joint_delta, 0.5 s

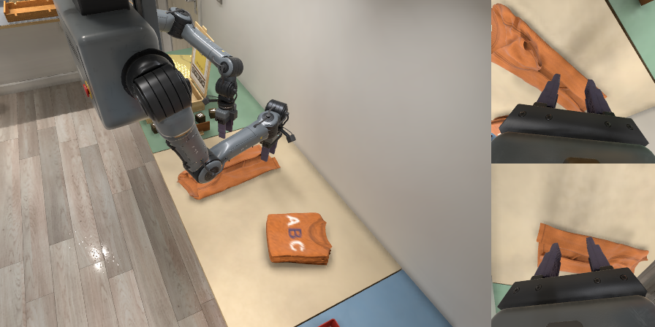R joints 13 -7 -9 85 -22 -104 -83, 474 -110 934, -8 -2 -100, -90 -44 8, 50. L joints 67 27 -99 97 -70 -18 98, 387 87 940, -6 -8 -100, 86 50 -9, 48. Torso joints 673. Base. Camera -150 -871 1861, 40 58 -71, 85 -52 5

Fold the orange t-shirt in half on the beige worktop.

R528491519436539569542500 L516448468381572503280500 B500500500
